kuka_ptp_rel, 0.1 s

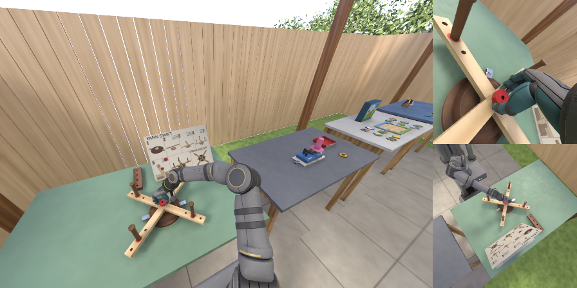R joints 31 55 57 92 -26 30 -38, 544 171 80, 0 0 -100, 50 87 0, 28, tips 12 18 105, 18 58 105, 4 59 105. Torso joints 534. Base. Camera 20 120 727, 75 -37 -55, -44 -90 0

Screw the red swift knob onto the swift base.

PTP_REL {A1 -4.09, A2 -6.49, A3 -6.47, A4 3.93, A5 0.74, A6 -7.06, A7 11.84}
GRIP(13.4)
SET_thumb({thumb_x -0.1, thumb_y -3.0, thumb_z 0.2})
SET_index({index_x -0.5, index_y 1.4, index_z -0.2})
